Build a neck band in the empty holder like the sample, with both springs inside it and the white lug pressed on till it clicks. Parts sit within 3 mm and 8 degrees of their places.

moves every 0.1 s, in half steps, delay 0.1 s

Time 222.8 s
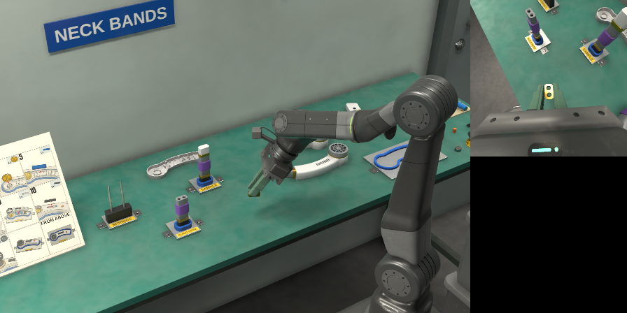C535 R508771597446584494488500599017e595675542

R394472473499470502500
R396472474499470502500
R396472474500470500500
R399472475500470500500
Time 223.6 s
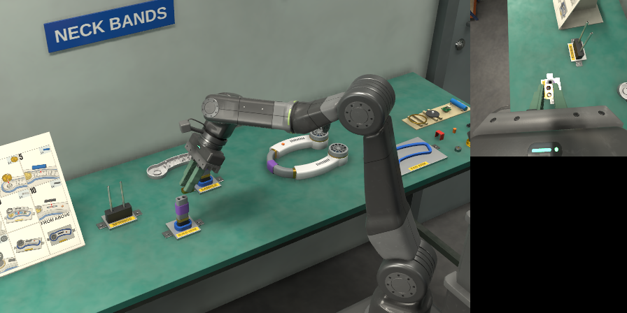C535 R469761587453584474452500588017e569681552

R486506496499494502500
R498508499
hold
hold
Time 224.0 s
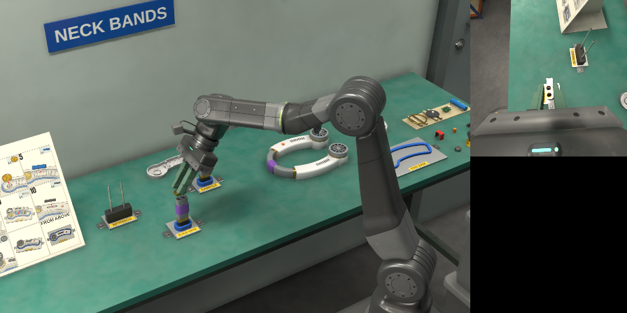C535 R467763587453584472450500587017e567682553

R503498499
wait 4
R504498500
hold
hold
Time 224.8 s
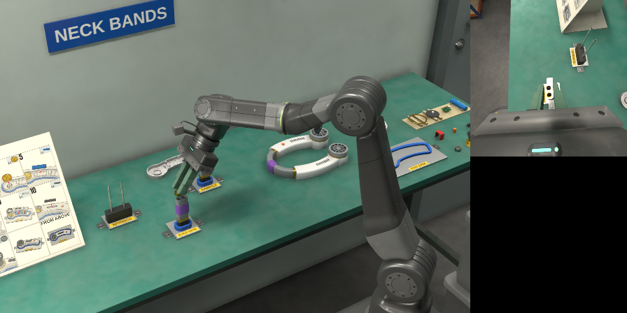C535 R467763587453584472450500587017e567682553

hold
R503508499500498500500
R502518501
R500518500
R500508500
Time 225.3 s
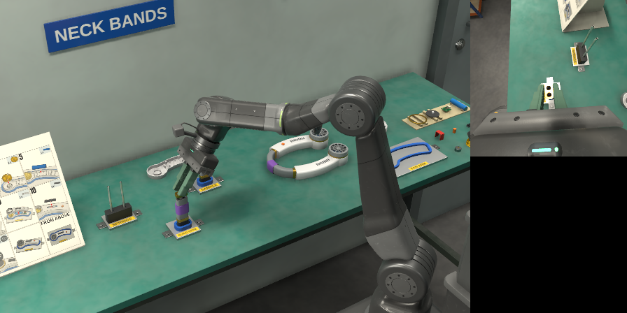C535 R467765587453584472449500586017e566682554

R503502499
R503502499500500500517
R503500499
hold
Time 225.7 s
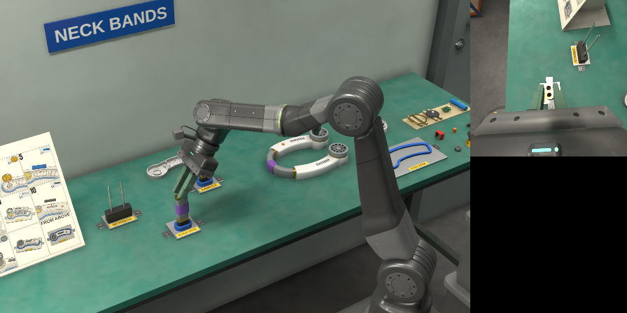C535 R467766587453584472449500586017e566682554

hold
hold
hold
R506482501
R505468504500500500492
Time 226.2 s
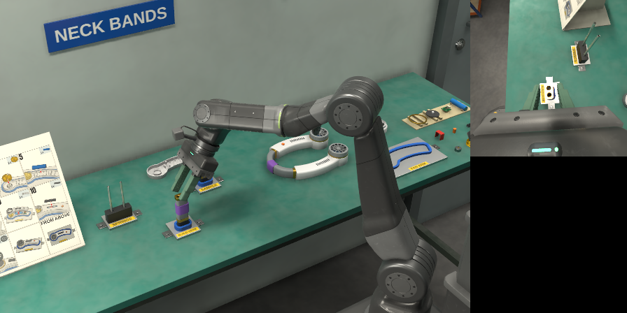C535 R467766587453584472449501586034e567682554

R483460508499510502500
R453464512499520502500
R424472512499528502500
R407482513498532504500
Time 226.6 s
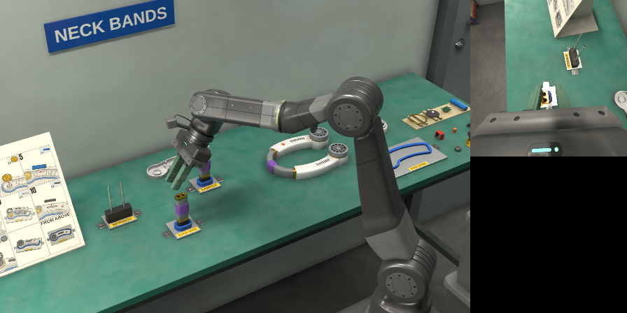C535 R458758589449583478461501592026e563683554

R398486514500532504500
R399486515500532504500
R402486514500532504500
R407486513500532504500
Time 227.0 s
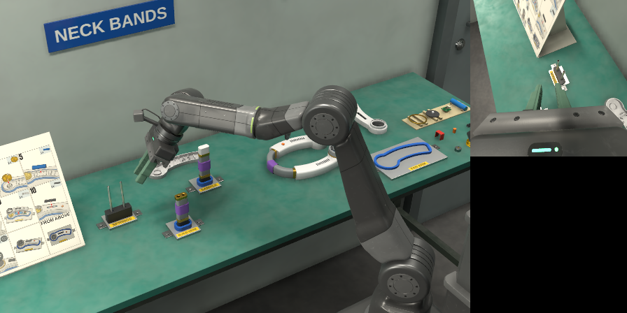C535 R437756592444582490483501599026e550690555

R421488511500526504500
R439492508500520504500
R464502508500514504500
R483512503501508503500
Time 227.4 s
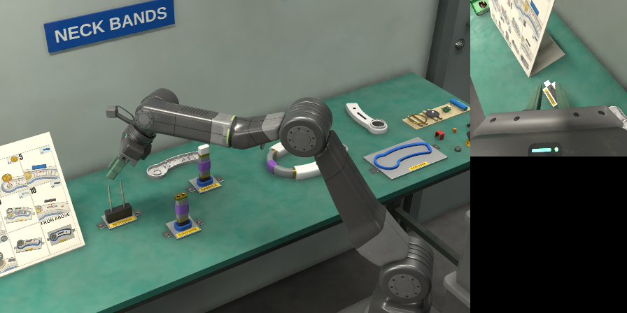C535 R423755595441581499499500600026e540696555

R496512500
R500508500
R503504499
hold
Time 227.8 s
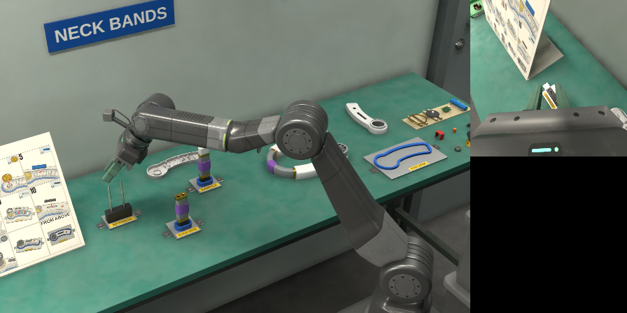C535 R422757595441581500500500600026e539697555

hold
hold
R504514500
R504528500
R502536501
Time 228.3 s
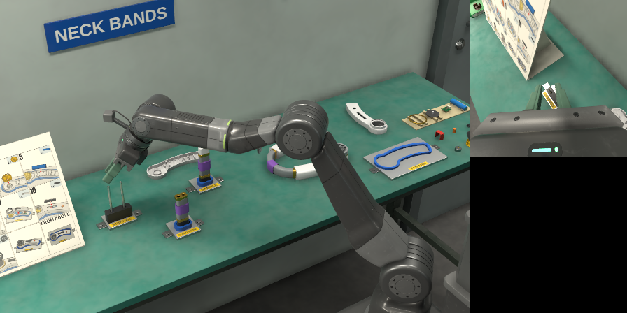C535 R422760595441581500500500600026e539697555

R502532501
R503524499
R503514499
hold
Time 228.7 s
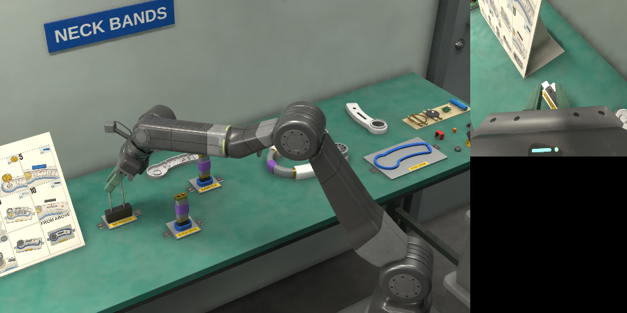C535 R422766595441581500500500600026e538698555

hold
R503498499500502500474
hold
R503498499500500500500
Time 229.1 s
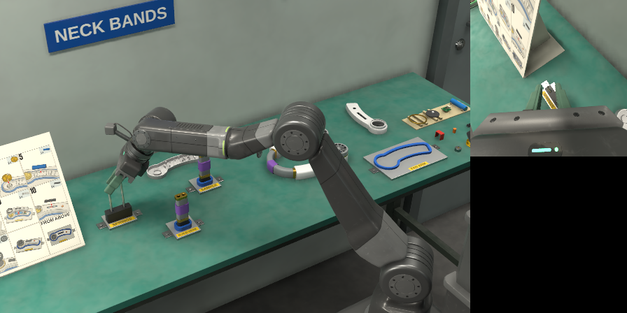C535 R422767595441581500501500600026e538698555

hold
hold
hold
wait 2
R503482499
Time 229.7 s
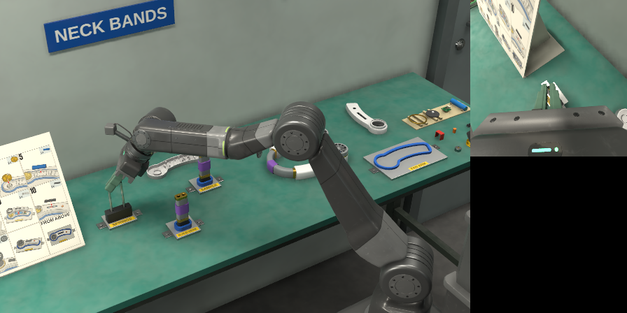C535 R422767595441581500500500600005e538698555

R503464499
R503448499
R505442498500498500500
R527440494500490500500
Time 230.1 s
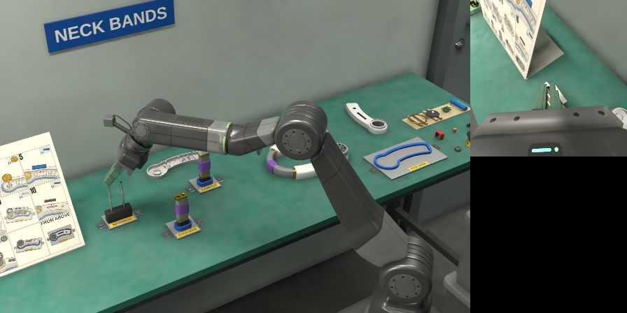C535 R422758595441581500500500600005e540697554

R552442490499482502500
R578448487497474501500
R591454483498470499500
R598456482498468499500
